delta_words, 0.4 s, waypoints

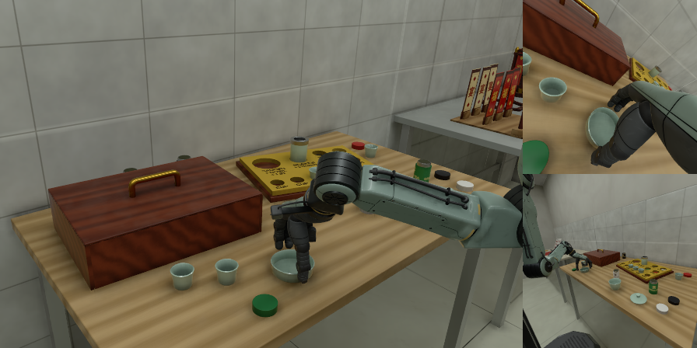R 80 518 781, 0 100 1, -26 -1 97, 97, tips 19 -2 149, 31 114 150, 8 114 150, -14 49 79. Base. Camera 555, 1 40 92, 100 -3 0

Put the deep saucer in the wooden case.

R down 6 tipaway 0 close 1t500501500i500499500m500500500r500500500 B500500500
